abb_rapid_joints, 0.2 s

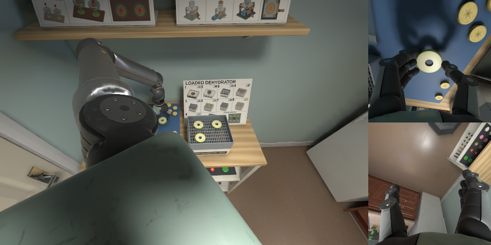R joints -36 139 49 109 -77 36 58, 490 -271 459, 0 0 -100, 0 100 0, 126, tips 0 -75 145, 23 74 147, 0 74 147, -23 74 147. L joints 65 91 -109 86 -46 2 -113, 288 643 51, 0 1 -100, 94 -34 -1, 52, tips 0 35 145, 23 -30 147, 0 -35 147, -23 -30 147. Torso joints 923. Base. Head 58 52. Camera 95 66 782, 33 52 -79, 85 -53 0
T_ROB_R: MoveAbsJ [-35.6,138.9,48.6,109.4,-76.5,35.7,57.9], vmax, fine, tool0;
T_ROB_R: g_MoveTo 126.1;
T_ROB_R: Set_thumb [0.0,-75.3,145.1];
T_ROB_R: Set_index [23.0,73.6,146.7];
T_ROB_R: Set_middle [0.0,73.6,146.7];
T_ROB_R: Set_ring [-23.0,73.6,146.7];
T_ROB_L: MoveAbsJ [64.9,90.8,-109.2,86.5,-45.8,2.2,-112.9], vmax, fine, tool0;
T_ROB_L: g_MoveTo 52.1;
T_ROB_L: Set_thumb [0.0,34.7,144.9];
T_ROB_L: Set_index [23.0,-30.2,146.7];
T_ROB_L: Set_middle [0.0,-35.0,147.1];
T_ROB_L: Set_ring [-23.0,-30.0,146.7];
Set_torso [922.6];
Set_base [0.0,0.0,0.0];
Set_head [57.7,52.1];

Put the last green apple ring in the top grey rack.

T_ROB_R: MoveAbsJ [-35.6,138.9,48.6,109.3,-76.5,35.6,57.8], vmax, fine, tool0;
T_ROB_L: MoveAbsJ [67.8,94.8,-104.4,94.3,-53.6,-1.3,-110.7], vmax, fine, tool0;
T_ROB_L: g_MoveTo 36.8;
T_ROB_L: Set_thumb [0.0,31.8,145.0];
T_ROB_L: Set_index [23.0,-29.9,146.7];
T_ROB_L: Set_middle [0.0,-30.6,146.6];
T_ROB_L: Set_ring [-23.0,-29.8,146.7];
